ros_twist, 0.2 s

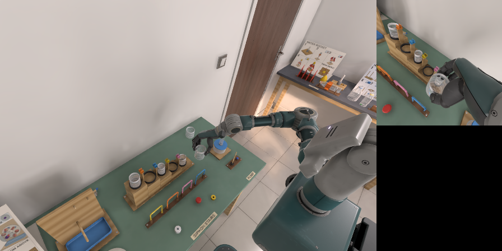R 500 -126 226, -10 33 -94, 96 28 -1, 45, tips 15 18 124, 21 78 125, 4 78 126, -12 72 122, -27 75 110. Base. Camera 138 408 1005, 47 -54 -69, -70 -71 8

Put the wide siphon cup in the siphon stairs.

twist: {linear: {x: 0.182, y: 0.136, z: 0.021}, angular: {x: -0.01, y: 0.00, z: -0.50}}
gripper: {position: 0.030}
thumb: {thumb_x: 0.000, thumb_y: 0.000, thumb_z: 0.000}
index: {index_x: 0.000, index_y: 0.000, index_z: 0.000}
middle: {middle_x: 0.000, middle_y: 0.000, middle_z: 0.000}
ring: {ring_x: 0.000, ring_y: 0.000, ring_z: 0.000}
little: {little_x: 0.000, little_y: 0.000, little_z: 0.000}
cmd_vel: {linear: {x: 0.000, y: 0.000}, angular: {z: 0.00}}
